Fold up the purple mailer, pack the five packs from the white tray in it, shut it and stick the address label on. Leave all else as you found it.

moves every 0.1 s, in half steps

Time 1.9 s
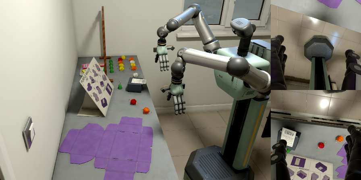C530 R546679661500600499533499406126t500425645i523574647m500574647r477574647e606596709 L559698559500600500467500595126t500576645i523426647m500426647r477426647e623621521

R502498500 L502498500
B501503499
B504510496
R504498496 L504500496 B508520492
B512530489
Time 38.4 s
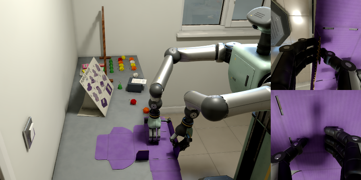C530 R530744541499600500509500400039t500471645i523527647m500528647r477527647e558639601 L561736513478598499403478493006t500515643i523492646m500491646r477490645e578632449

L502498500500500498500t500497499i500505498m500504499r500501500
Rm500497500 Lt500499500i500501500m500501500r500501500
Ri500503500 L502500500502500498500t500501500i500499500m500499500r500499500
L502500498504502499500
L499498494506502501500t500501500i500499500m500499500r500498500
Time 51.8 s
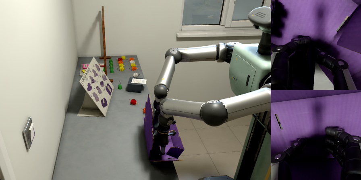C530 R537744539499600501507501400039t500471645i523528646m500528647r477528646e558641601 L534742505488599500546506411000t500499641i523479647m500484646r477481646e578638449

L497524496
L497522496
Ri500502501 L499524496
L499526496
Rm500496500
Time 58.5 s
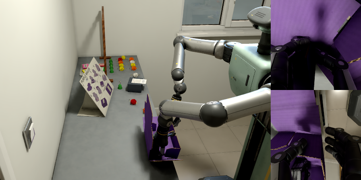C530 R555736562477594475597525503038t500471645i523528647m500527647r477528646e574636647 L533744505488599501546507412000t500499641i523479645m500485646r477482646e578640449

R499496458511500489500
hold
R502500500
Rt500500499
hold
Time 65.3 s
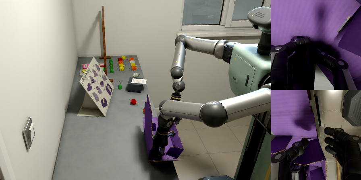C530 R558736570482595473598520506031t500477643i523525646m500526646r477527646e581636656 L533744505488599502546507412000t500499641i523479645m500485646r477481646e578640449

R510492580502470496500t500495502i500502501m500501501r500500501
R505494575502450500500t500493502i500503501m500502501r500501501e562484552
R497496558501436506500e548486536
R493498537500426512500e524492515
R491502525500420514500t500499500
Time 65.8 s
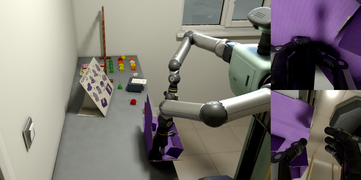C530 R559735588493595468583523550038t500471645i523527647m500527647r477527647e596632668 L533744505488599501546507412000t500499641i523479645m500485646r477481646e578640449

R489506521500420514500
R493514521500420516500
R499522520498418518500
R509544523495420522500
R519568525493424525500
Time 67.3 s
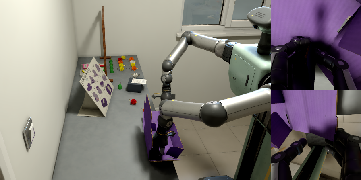C530 R554734586503593463492537592038t500471645i523529647m500527647r477527647e591631665 L533744505488599501546507412000t500499641i523479645m500485646r477481646e578640449

R500434454i500498499
R502438450i500497499
R503446442i500496499
R504452436498500498500m500500499
R505462430
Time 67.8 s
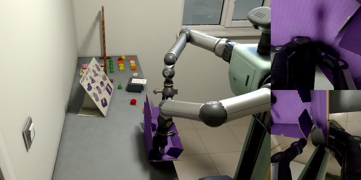C530 R555719574503593463492537593039t500471645i523529646m500527647r477527647e586626660 L533744505489599501546507412000t500499641i523480645m500485646r477481646e578640449

R505470426i500496500
R505482428e458484452
R505492430
R506498434
R505504442
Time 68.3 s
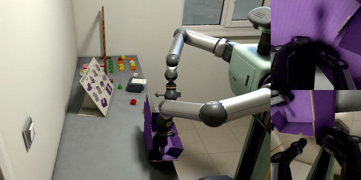C530 R556714554504593463492537592038t500471645i523527646m500527646r477527647e575623648 L533744505488599502546507412000t500499641i523480645m500485646r477481646e578640449

R500500482
R497490528
R495482560
R494482566
R496488548
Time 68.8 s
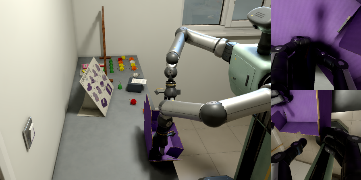C530 R556711561503593462492538592038t500471645i523526647m500527646r477527647e580622654 L533744505488599501546507412000t500499641i523479645m500485646r477481646e578640449

hold
R498500500i500499500
hold
Ri500501500r500501500
R489496525495500505500t500496501i500505500m500504501r500504500
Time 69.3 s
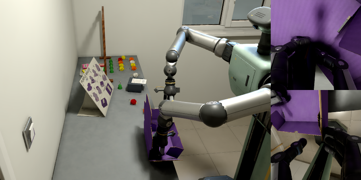C530 R556710563504593463492538592039t500471645i523526647m500527646r477527647e582622656 L533744505488599502546507412000t500499641i523479645m500485646r477481646e578640449

R472490559491500511500t500492501i500510500m500508501r500508500e558504556
R468490581489506509500t500489500i500514499m500511500r500511500e571508561
R471494583489516505500t500488500i500513500m500512500r500512500
R478502580490528499500t500487500i500511500m500512500r500512500
R487510571491538491500t500487500i500510501m500512500r500512500 L503528492
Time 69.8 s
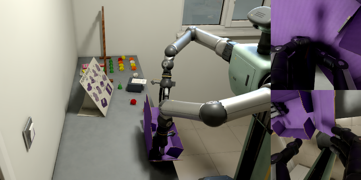C530 R548709583494588454500546589064t500459645i523542647m500541647r477541647e600626671 L533744505488599501546507412000t500499641i523480645m500485646r477481646e578640449

R497518560492548485500t500487500i500511500m500512500r500512500
R501524553493556479500t500487500i500512500m500512500r500512500
R506528547495558475500t500488500i500511500m500511500r500511500
R507528541495558475500t500492499
R510532535493558475500t500495499
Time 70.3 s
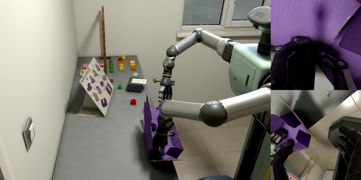C530 R549715597487587453551547572097t500442646i523557647m500557647r477557647e613631677 L533744505488599502546507412000t500499641i523479645m500485646r477481646e578640449

R508538529493560475500
R507548511491558477500
R507560491488554480500
R507558473486548484500
R505546458487542488500
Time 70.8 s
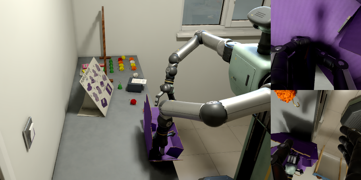C530 R551729598480585452588537530100t500440645i523558647m500558647r477558647e616635678 L533744505488599502546507412000t500499641i523479645m500485646r477481646e578640449

R503526446489534493500
R500506437490528497500e469504488
R496490435492522501500e466496486
R496478435494518503500e468498484
R499474431499512506500
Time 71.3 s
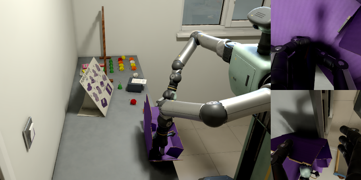C530 R551730583470582451593536504100t500440645i523558647m500558647r477558647e607635675 L533744505488599502546507412000t500499641i523479645m500485646r477481646e578640449

R504474422507506509500
R505480414515506512500
R505490410521508513500
R504498416527508511500
R505506428533508508500e365502356
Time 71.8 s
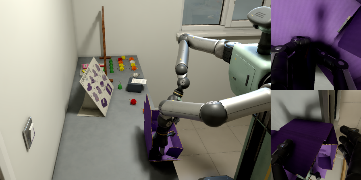C530 R552726562459585466590544503101t500440645i523558647m500558647r477559647e582635657 L533744505488599502546507412000t500499641i523479645m500485646r477481646e578640449

R503506442529506508500e393508360
R500504468516504504500
R499500488
hold
hold
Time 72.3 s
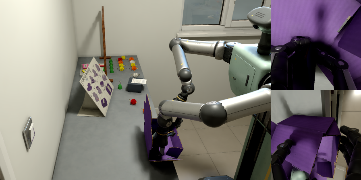C530 R552726555455587479588547506102t500439645i523558647m500559647r477559647e568636638 L533744505488599501546507412000t500499641i523479645m500485646r477481646e578640449

hold
R497504494504500500500t500507501i500499500m500498500r500498500
R495504491506500503500t500510501i500495500m500495500r500501500
R495504489505500505500t500513501i500492500m500491500
R495506489505500505500t500511500i500495500m500501500
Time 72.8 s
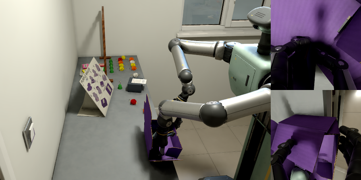C530 R551727554452586481587550506094t500444645i523555647m500555647r477559647e566636634 L533744505488599502546507412000t500499641i523479645m500485646r477481646e578640449

R495508489506500503500i500503500
R495508491506500503500
R497508494506500503500t500506500
R497506494506500503500t500506500
R497506494506500503500t500507500
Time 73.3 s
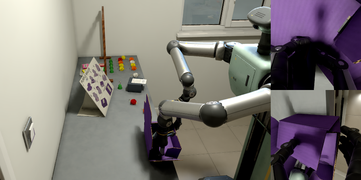C530 R550728552448584485584553507090t500451645i523558647m500558647r477560647e563637626 L533744505488599502546507412000t500499641i523479645m500485646r477481646e578640449

R497506494i500501500
R497508494504500499500
R497508492
R497508492502500496500r500501500
R495510491505500495500t500497501
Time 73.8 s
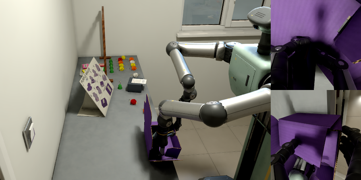C530 R550729551448584487584553508088t500453645i523560647m500559647r477560647e561637622 L533744505488599502546507412000t500499641i523479645m500485646r477481646e578640449

R495516489505500491500i500497500m500497500r500498500
R496522487504500484500
R495526491502498482500t500499500
R496528498502498482500t500501500r500498500
R498522502502498486500t500504500i500498500m500498500r500498500
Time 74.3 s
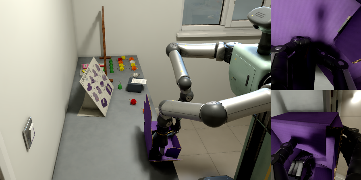C530 R549733548457590489589544509091t500449645i523557647m500557647r477558647e561639621 L533744505488599502546507412000t500499641i523479645m500485646r477481646e578640449

Rt500506501i500498501m500497501r500497501
Rt500508501i500497501m500497501r500497501
Rt500509501i500497501m500497501r500497501
Rt500510500i500497500m500497500r500497500
Ri500497500m500496500
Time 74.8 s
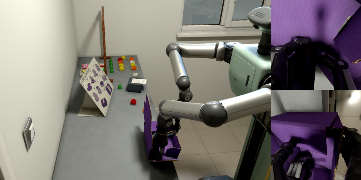C530 R549733548458590489590543509088t500449645i523555647m500555647r477555648e561639621 L533744505488599502546507412000t500499641i523479645m500485646r477481646e578640449

R498500500500500500500t500512500i500496500r500497500
Rt500513500i500495500m500495500r500496500
R498502500t500513499m500494500r500495500
Rt500512499i500494500m500493500
Rt500513499i500493500r500494500
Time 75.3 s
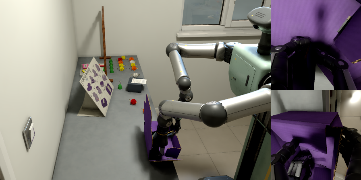C530 R549733548457589488589544510082t500454645i523554647m500554647r477554647e561639621 L533744505488599502546507412000t500499641i523479645m500485646r477481646e578640449

Rt500513499i500492500m500492500r500493500
Rt500514499i500491500m500491500r500492500
Rt500515498m500490500r500492500
Rt500516498i500490500m500490500r500491500
R496506503501502494500t500516498i500489500m500489500r500490500
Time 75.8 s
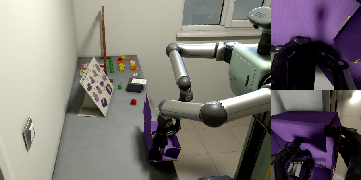C530 R550733548457589488589544510076t500458644i523553647m500552647r477552647e561639621 L533744505488599502546507412000t500499641i523479645m500485646r477481646e578640449

R497510508503502490500t500517498i500489500m500488500r500490500
R497512508503502490500t500521497i500485500m500485500r500486500
Rt500522497i500485500m500484500r500486500
Rt500524496i500484500r500485500
R495510507t500525495m500484499r500485499
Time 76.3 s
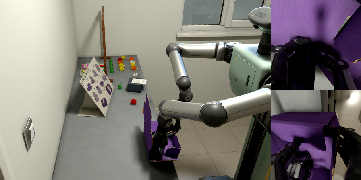C530 R550733548458590489590543510074t500457645i523550647m500549647r477549647e561639621 L533744505488599502546507412000t500499641i523479645m500485646r477481646e578640450

hold
R493506507500502496500t500527495i500484499m500483499r500485499
R491502505500502498500t500528494i500483499m500483499r500484499
R492496503500502502500t500526493i500482498m500482498r500483498
R492492503500504504500t500522494i500483498m500482498r500483498
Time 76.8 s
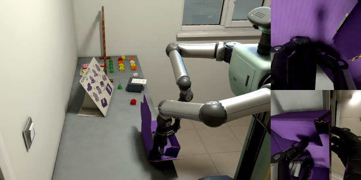C530 R549733548456589489589545511045t500477641i523539647m500540646r477541647e561639621 L532744505489599502547507412000t500499641i523478645m500484646r477481646e578640450

R494488503499504506500t500512498
R494484503499502508500t500503501i500490499m500489499r500489499
R498488504499502506500t500498503i500495500m500493500r500493500 L511528493494502497500
R498492504t500494504i500499501m500497501r500497501
R498496502t500496503r500497500
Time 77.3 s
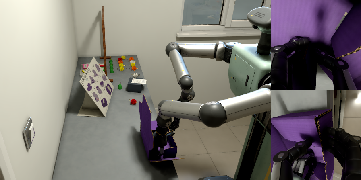C530 R548730549451587489586550509029t500482642i523528646m500529646r477531646e561638620 L532744505489599502547507412000t500499641i523477645m500484646r477480646e578640449

Rt500497502i500499500r500497500
Rt500498501i500499500
Rt500498501r500498500
Rt500498501i500500501
R500504502498498500500t500496501i500502500m500500499r500499500
R501508504494494497500t500489501i500506500m500505500r500504500
